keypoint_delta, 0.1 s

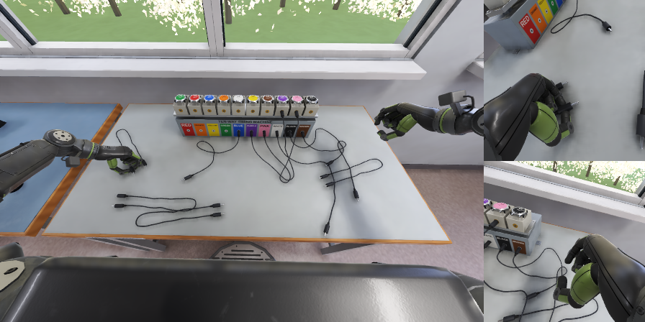R 421 365 369, -40 90 15, 19 -8 98, 13, tips 17 27 106, 17 67 108, 6 43 74, -10 40 66, -21 39 60. L -439 560 337, 13 97 -20, -77 -3 -64, 2, tips 17 -34 107, 18 -59 108, 6 -43 75, -10 -40 66, -22 -39 59. Base. Head 1 56. Camera 556, 0 83 56, 100 0 0

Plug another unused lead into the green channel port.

R500500500498500496500499505t500500500i500500500m501500500r500500500l500500500 L500503499503501502496501496t501492495i502508495m500500497r500500497l501499498 B500500500
